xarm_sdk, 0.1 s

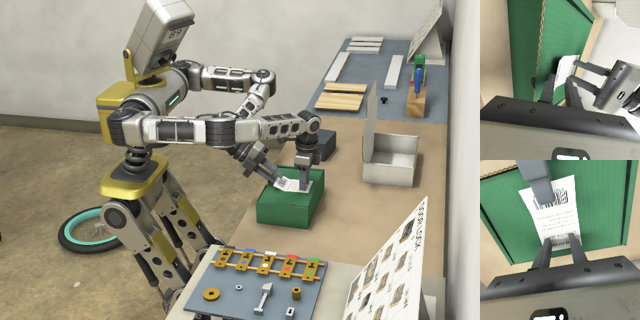R 537 -36 88, -7 0 -100, 4 100 0, 33. L 450 -33 98, 81 -4 -59, 59 -3 81, 20. Base. Camera 833 -1592 989, -27 85 -46, 96 28 -6
right.set_servo_cartesian([536.8, -36.3, 88.2, 180.0, -3.8, 177.7])
right.set_gripper_position(258)
left.set_servo_cartesian([449.7, -32.9, 97.8, 126.2, 0.0, 87.3])
left.set_gripper_position(153)
base.move(0.0, 0.0, 0.0)

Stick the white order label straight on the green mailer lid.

right.set_servo_cartesian([536.7, -36.7, 82.3, 179.9, -4.0, 177.7])
left.set_servo_cartesian([440.8, -33.2, 104.9, 126.3, -0.1, 87.3])
left.set_gripper_position(155)
